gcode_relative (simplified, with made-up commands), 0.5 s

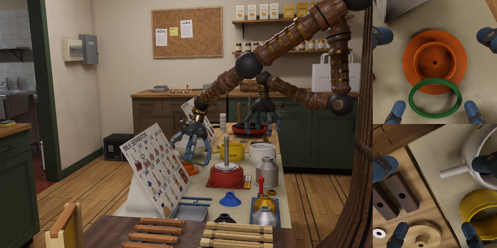R 400 -351 920, -1 0 -100, 93 36 -1, 148, tips 0 -84 179, 84 0 179, 0 84 179, -83 0 179. L 751 -27 847, 20 37 -91, 93 24 29, 164, tips 0 92 179, 92 0 179, 0 -92 179, -92 0 179. Base. Camera 382 1612 1337, 22 -96 -19, -98 -22 -3

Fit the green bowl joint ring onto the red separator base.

T1 G91 G1 X0.0 Y0.0 Z0.0 A0.0 B0.0 C0.0 S148.9
T2 G91 G1 X1.8 Y3.4 Z-8.0 A0.0 B0.0 C0.0 S165.3
